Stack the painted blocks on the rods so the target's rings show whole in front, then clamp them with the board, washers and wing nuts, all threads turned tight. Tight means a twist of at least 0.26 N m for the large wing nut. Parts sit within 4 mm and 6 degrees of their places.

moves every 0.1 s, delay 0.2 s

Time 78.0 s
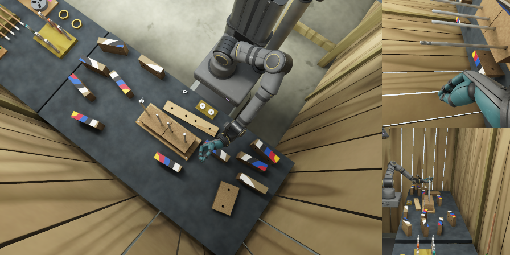C578 R513753268469445422413549500000t512538604i519543605m503542605e587723355

B513548501
B510536501
B506520501
hold
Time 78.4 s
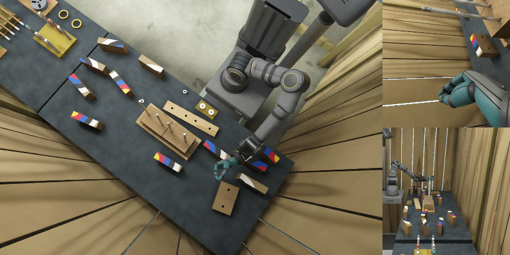C578 R528753250469445422413549500000t512537604i519544605m503542604e599723339

Ri499498499
hold
hold
hold
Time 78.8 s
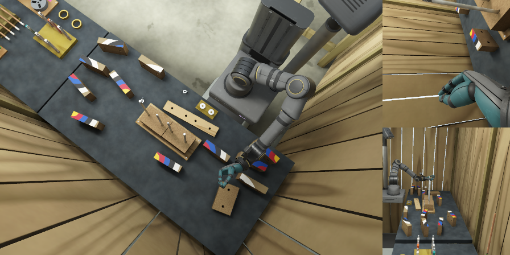C578 R529753248469445422413549500000t512537604i518544605m503542604e600723338

hold
hold
Rt501499500i500503501m500501500
Rt500483503i502522503m499513503
Rt500458500i503546497m498537502
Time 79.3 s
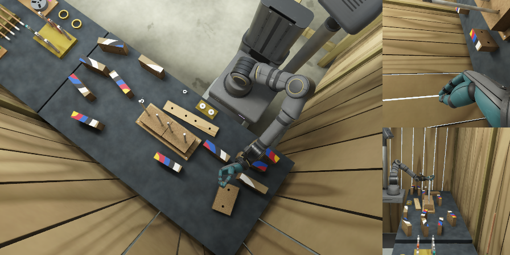C578 R530753248469445422413549500000t512536604i518545606m503542605e600723338

Rt498444492i500557487m500554495
Rt501452486i498546482m502552486
Rt500467485m502538483
Rt501483489i499511492
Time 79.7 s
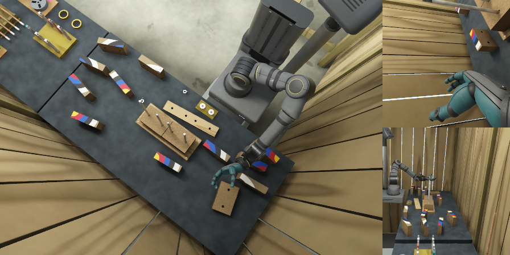C578 R530753248469445422413549500081t512486601i519599598m502591603e600723338

hold
hold
R502499503504500499500t500498498
R506499508512500499500
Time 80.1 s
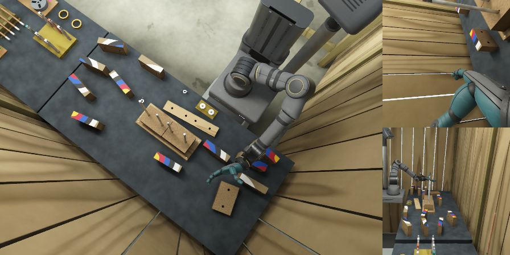C578 R530753248469445422413549500081t512470590i518610590m503611591e600723338

R511497517522499499500
R515496525531497500500e474451547
R516497528536495500500e456443553
R515500525538492499500
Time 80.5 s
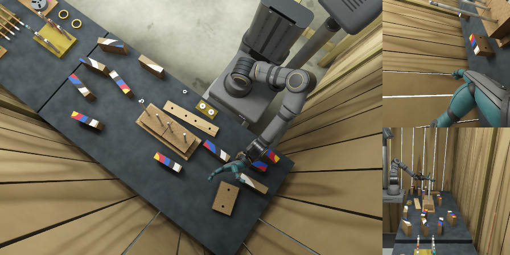C578 R533753251470460414413549508081t512469589i518610590m503611591e598715346

R513506519538489497500
R511512513537487495500e411462531
R511518507536486495500e407474517
R510523503536486495500
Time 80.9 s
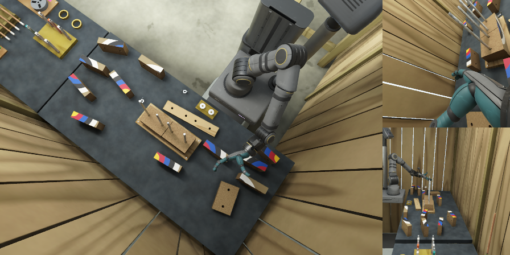C578 R538755258480502402413546519081t512468589i518610590m503611591e578699360

R510526499535488498500e477496500
R510527495533490500500e524504495
R510530487532492506500e563513481
R509538477534494512500
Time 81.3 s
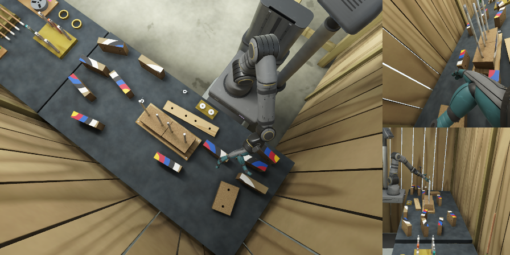C578 R542764258492539408412540525081t512468589i518610590m503611591e563696362

R505549466536496517500
R501560458537499519500
R498567453536501516500
R495570451534503511500
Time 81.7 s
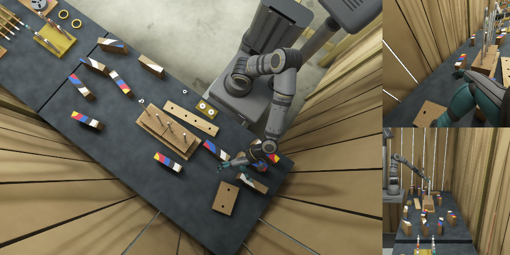C578 R544776250487564424406517530081t512468589i518610590m503611591e584705347

R493570452531503505500
R492569455528504499500
R493563463523504496500
R494553474517503495500
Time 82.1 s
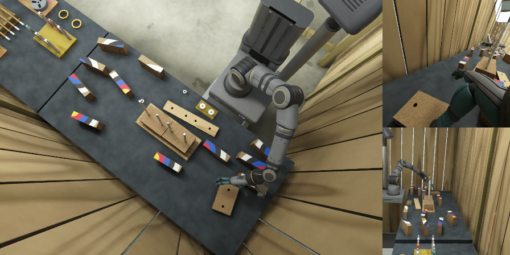C578 R542798236477584451407496536081t512468589i518610590m503611591e585726322

R496537485510502496500
R498520493
hold
hold
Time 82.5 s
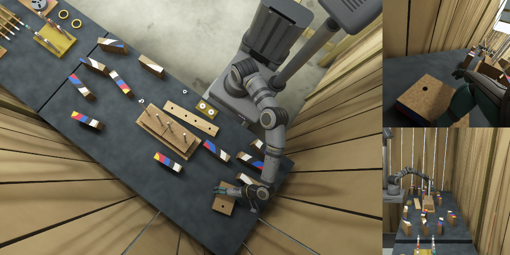C578 R541813230480592465408494538081t512468589i518610590m503611591e579742311

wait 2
R499500500
R499504500e501506500
R499509500e501511500
R499512500e501514500
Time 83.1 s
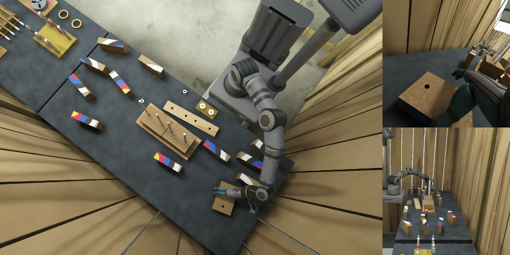C578 R541813229480592465408495538081t512468589i518610590m503611591e579743311

R499509500e501511500
hold
hold
R500500501
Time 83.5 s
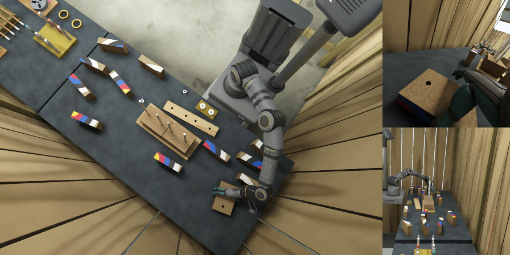C578 R541817229480592465408495538081t512468589i518610590m503611591e579747311

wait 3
Rt500502502i500498502m500498502
Rt500505504i500495504m500495504
Ri500495504m500495504
Rt500504503i500495504m500495504
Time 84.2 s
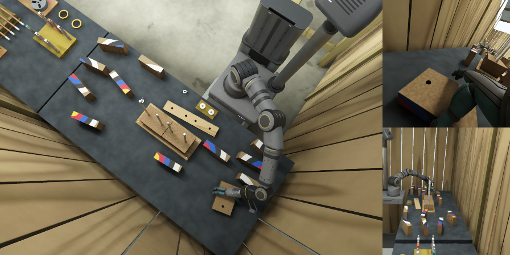C578 R541817229480592465408495538081t512470590i518608592m503609592e579747311

Ri500495504m500495504
Rt500502502i500495504m500495504
Ri500494504m500495504
Rt500502502i500494504m500495504
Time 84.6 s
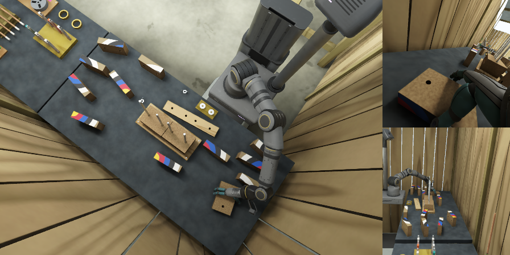C578 R541817229480592465408495538081t512474594i518602597m503603597e579747311

Rt500503502i500494503m500495503
Rt500504502i500494503m500494503
Rt500504502i500499500m500494503
Rt500504503m500495503
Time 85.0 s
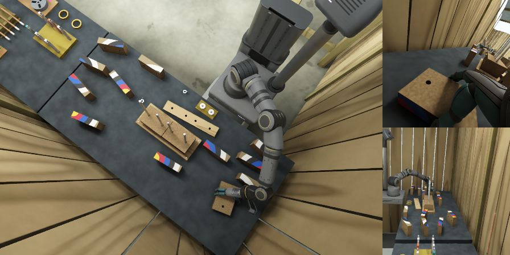C578 R541817229480592465408495538081t512478596i518596600m503597601e579747311

Rt500504503m500496503
Rt500504502i500502499m501500500
Rt500504502m500500499
Rt500504502m500500499
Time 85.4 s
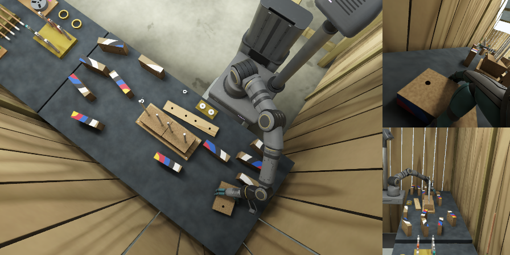C578 R541817229480592465408495538081t512483600i518596600m504594604e579747311

Rt500503502
Rt500504502
Rt500504502
Rt500504501i500499500
Rt501513503i500493503m500495501
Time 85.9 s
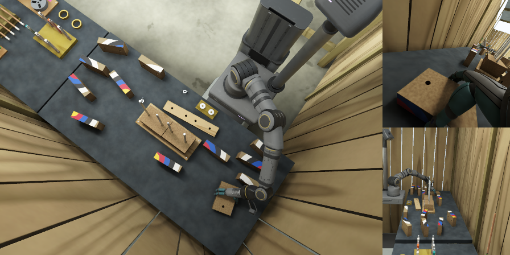C578 R541817229480592465408495538081t512487602i518597599m503594603e580747311

Rt501523504i499487505m500490502
Rt500526503i499484505m500488502
Rm500488502
Rt500523502
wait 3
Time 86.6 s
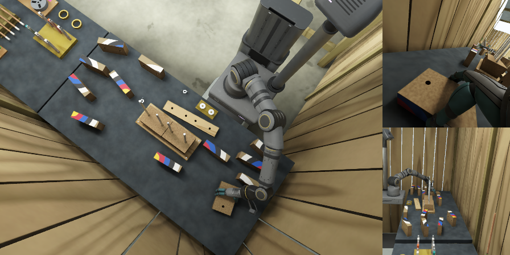C578 R541817229480591465408494538081t513492603i518594601m503593603e580747311

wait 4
R498495500501499500500
R496489501502498501500
R489479502507492505500t498521502m501486502
R482472504512486510500
